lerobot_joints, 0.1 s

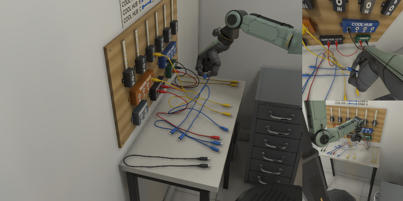R joints 2 -13 110 14 -76 15, 436 73 149, -24 38 -90, 94 -15 -31, 0, tips 21 45 128, 25 69 131, 8 54 76, -14 52 67. Torso joints 820. Base. Camera -223 1052 780, 61 -59 -53, -72 -69 -6
{"j1.pos": 2.5, "j2.pos": -12.7, "j3.pos": 110.3, "j4.pos": 13.6, "j5.pos": -75.8, "j6.pos": 15.2, "grip.pos": 0, "thumb_x.pos": 21.3, "thumb_y.pos": 45.2, "thumb_z.pos": 127.9, "index_x.pos": 25.0, "index_y.pos": 69.1, "index_z.pos": 130.5, "middle_x.pos": 7.9, "middle_y.pos": 53.9, "middle_z.pos": 75.6, "ring_x.pos": -13.7, "ring_y.pos": 51.7, "ring_z.pos": 67.4, "t1.pos": 819.8, "forward.pos": 0.0, "left.pos": 0.0, "turn_left.pos": 0.0}

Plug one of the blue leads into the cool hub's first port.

{"j1.pos": -0.4, "j2.pos": -11.1, "j3.pos": 111.3, "j4.pos": 5.5, "j5.pos": -76.3, "j6.pos": 35.0, "grip.pos": 0, "thumb_x.pos": 24.8, "thumb_y.pos": 64.7, "thumb_z.pos": 116.9, "index_x.pos": 28.4, "index_y.pos": 49.6, "index_z.pos": 118.0, "middle_x.pos": 7.9, "middle_y.pos": 53.8, "middle_z.pos": 75.9, "ring_x.pos": -13.7, "ring_y.pos": 50.9, "ring_z.pos": 68.0, "t1.pos": 819.8, "forward.pos": 0.1, "left.pos": 0.0, "turn_left.pos": 0.0}
